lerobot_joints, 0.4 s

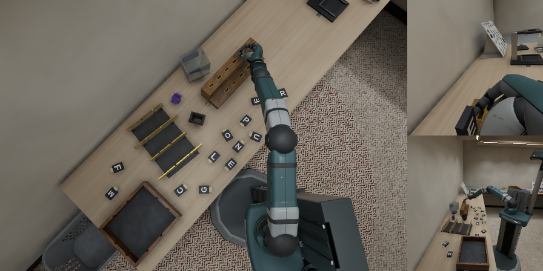R joints 97 67 60 -6 62, 1 -830 149, 47 -60 -65, -78 -62 1, 22, tips 15 21 124, 16 72 125, 6 45 63. Torso joints 672. Base. Camera 290 -230 1221, -3 -19 -98, -99 14 0
{"j1.pos": 96.6, "j2.pos": 66.6, "j3.pos": 60.2, "j4.pos": -5.9, "j5.pos": 62.1, "grip.pos": 23, "thumb_x.pos": 14.5, "thumb_y.pos": 21.1, "thumb_z.pos": 124.3, "index_x.pos": 15.6, "index_y.pos": 71.8, "index_z.pos": 125.2, "middle_x.pos": 6.3, "middle_y.pos": 44.7, "middle_z.pos": 63.4, "t1.pos": 671.9, "forward.pos": 0.0, "left.pos": 0.0, "turn_left.pos": 0.0}

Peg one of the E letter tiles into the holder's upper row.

{"j1.pos": 96.6, "j2.pos": 67.6, "j3.pos": 59.7, "j4.pos": -6.3, "j5.pos": 62.1, "grip.pos": 8, "thumb_x.pos": 15.3, "thumb_y.pos": 28.5, "thumb_z.pos": 123.3, "index_x.pos": 16.3, "index_y.pos": 64.5, "index_z.pos": 124.1, "middle_x.pos": 6.2, "middle_y.pos": 44.7, "middle_z.pos": 63.9, "t1.pos": 671.9, "forward.pos": -0.1, "left.pos": 0.0, "turn_left.pos": 0.0}
